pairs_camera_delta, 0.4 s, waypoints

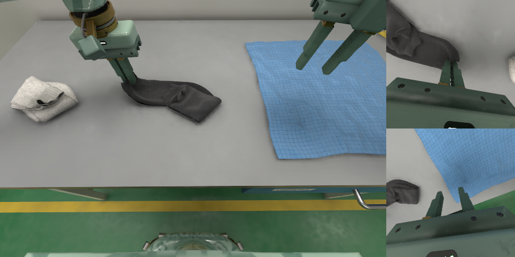R 218 -116 279, -2 50 86, 97 23 -11, 36. L -159 -124 390, 7 50 86, -100 3 6, 4. Base. Head 0 60. Camera 473, 0 -50 -87

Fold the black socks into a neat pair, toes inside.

R: position x=+0 y=+0 z=+0 | L: position x=+1 y=-3 z=-5 rotation rx=+0.0 ry=-0.3 rz=+0.3 grip=-4 | base forward=+0 left=+0 turn_left=+0.0 | head pan=+0.0 tilt=-0.1
